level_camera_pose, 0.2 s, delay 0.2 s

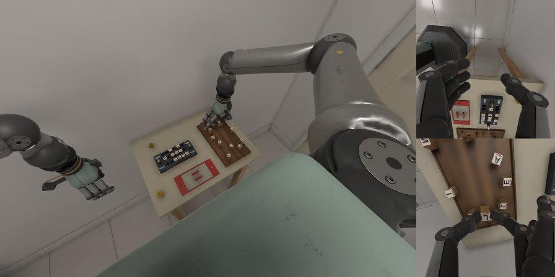R 58 608 518, -7 100 -2, -92 -7 -38, 11, tips 0 -15 144, 23 87 141, 0 13 146, -23 85 143. L -388 556 180, 0 100 0, -52 0 86, 52, tips 0 35 145, 23 -34 147, 0 -34 147, -23 -34 147. Base. Head -31 56. Camera 1505, 0 83 56, 100 0 0
R514652379493600498408493462011t500500500i500500500m500500500r500500500 L403639295500600500448500586052t500500500i500500500m500500500r500500500 B500500500 E500500

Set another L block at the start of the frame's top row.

R491652366487599499411488457000t500511496i500496502m500484493r500503497 L403639295500600500448500586051t500499500
